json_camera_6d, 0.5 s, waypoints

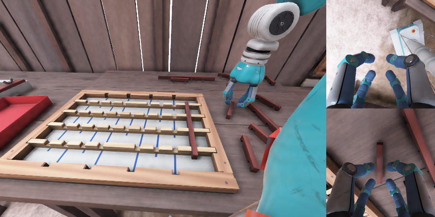R 243 -27 404, -1 79 61, 23 60 -77, 31, tips 0 -22 123, 22 0 123, 0 22 123, -22 0 123. L -435 80 -20, 1 79 61, 39 -56 73, 31, tips 0 22 123, 22 0 123, 0 -22 123, -22 0 123. Base. Head -43 38. Camera 278, 0 -79 -61
{"right": {"position": [0.243, -0.027, 0.404], "rotation": [0.973, -0.138, 0.185, 0.231, 0.599, -0.767], "gripper": 0.031, "thumb": [0.000, -0.022, 0.123], "index": [0.022, 0.000, 0.123], "middle": [0.000, 0.022, 0.123], "ring": [-0.022, 0.000, 0.123]}, "left": {"position": [-0.435, 0.080, -0.020], "rotation": [-0.922, -0.230, 0.312, 0.387, -0.562, 0.731], "gripper": 0.031, "thumb": [0.000, 0.022, 0.123], "index": [0.022, 0.000, 0.123], "middle": [0.000, -0.022, 0.123], "ring": [-0.022, 0.000, 0.123]}, "base": [0.000, 0.000, 0.000], "head": [-0.752, 0.658]}

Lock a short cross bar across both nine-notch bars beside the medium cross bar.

{"right": {"position": [0.242, -0.017, 0.416], "rotation": [0.973, -0.137, 0.185, 0.230, 0.600, -0.766], "gripper": 0.031, "thumb": [0.000, -0.022, 0.123], "index": [0.022, 0.000, 0.123], "middle": [0.000, 0.022, 0.123], "ring": [-0.022, 0.000, 0.123]}, "left": {"position": [-0.435, 0.080, -0.020], "rotation": [-0.922, -0.229, 0.312, 0.387, -0.562, 0.731], "gripper": 0.031, "thumb": [0.000, 0.023, 0.123], "index": [0.023, 0.000, 0.123], "middle": [0.000, -0.022, 0.123], "ring": [-0.022, 0.000, 0.123]}, "base": [0.000, 0.000, 0.000], "head": [-0.745, 0.658]}
